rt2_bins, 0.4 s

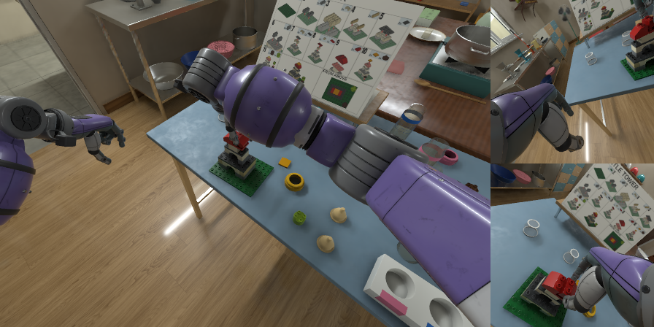R 567 12 908, -13 -1 -99, 82 -57 -10, 16, tips 14 25 124, 15 66 125, 7 45 62, -10 43 56. L 531 340 888, 0 0 -100, -97 26 0, 27, tips 14 -18 124, 15 -76 125, 7 -43 74, -10 -41 66. Base. Head 0 52. Camera 158 0 1315, 61 0 -79, 0 -100 0

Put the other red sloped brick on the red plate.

0 129 128 124 128 128 128 254 128 128 128 128 128 128 128 128 128 128 128 128 128 128 128 128 128 128 184 128 128 128 128 128 128 128 128 128 128 128 128 128 128 128 128 128
